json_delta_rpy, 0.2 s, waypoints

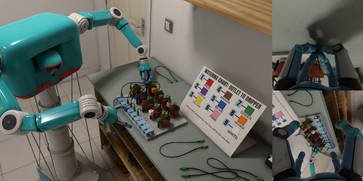R 564 -38 247, 13 63 -76, -99 6 -12, 100, tips 0 -57 124, 57 0 123, 0 57 123, -57 0 123. L 316 559 31, 38 -26 -89, -13 93 -33, 9, tips 0 14 122, 13 0 122, 0 -8 119, -8 0 119. Base. Camera 1094 -652 1003, -47 66 -59, 81 58 0

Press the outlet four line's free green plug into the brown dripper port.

{"right": {"position": {"x": 0.3, "y": -0.1, "z": 0.3}, "grip": 0.80, "thumb": {"thumb_x": 0.0, "thumb_y": -0.2, "thumb_z": 0.0}, "index": {"index_x": 0.4, "index_y": 0.0, "index_z": 0.0}, "middle": {"middle_x": 0.0, "middle_y": 0.3, "middle_z": 0.0}, "ring": {"ring_x": -0.3, "ring_y": 0.0, "ring_z": 0.0}}, "left": {"position": {"x": -1.0, "y": 28.1, "z": 1.8}, "rotation": {"roll": 0.5, "pitch": -0.3, "yaw": -10.0}, "grip": 0.00, "thumb": {"thumb_x": 0.0, "thumb_y": -4.7, "thumb_z": -2.0}, "index": {"index_x": -8.5, "index_y": 0.0, "index_z": -4.1}, "middle": {"middle_x": 0.0, "middle_y": 1.5, "middle_z": -0.7}, "ring": {"ring_x": 2.9, "ring_y": 0.0, "ring_z": -1.0}}, "base": {"forward": 0.1, "left": 0.0, "turn_left": 0.0}}
